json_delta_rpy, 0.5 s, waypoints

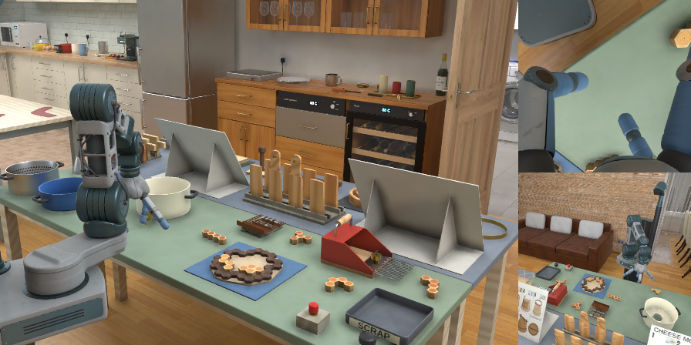R 362 239 89, 0 -1 -100, 88 47 0, 61, tips 0 -40 158, 124 0 138, 0 40 157, -124 0 138. Base. Camera -206 -1278 765, 54 78 -31, 82 -57 0

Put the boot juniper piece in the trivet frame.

{"arm": {"position": {"x": -27.2, "y": 153.5, "z": -14.6}, "rotation": {"roll": 0.6, "pitch": 0.2, "yaw": 17.3}, "thumb": {"thumb_x": 0.0, "thumb_y": -0.1, "thumb_z": 0.0}, "index": {"index_x": -0.4, "index_y": 0.0, "index_z": -0.1}, "middle": {"middle_x": 0.0, "middle_y": 0.7, "middle_z": 0.8}, "ring": {"ring_x": 0.3, "ring_y": 0.0, "ring_z": 0.6}}}
